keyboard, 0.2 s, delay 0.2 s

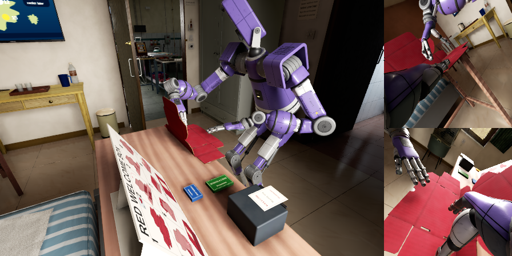R -70 437 998, 0 100 0, 36 0 -93, 96, tips 15 -12 123, 21 106 124, 4 106 125, -13 107 122. L 165 522 944, -38 92 0, 92 38 -10, 30, tips 56 -104 75, 27 -143 98, 5 -153 102, -18 -145 97. Base. Camera 1254, -1 43 90, 100 2 0

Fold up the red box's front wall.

R> d5 f20 s14 L> d15 f29 s6 i1 e2 j1
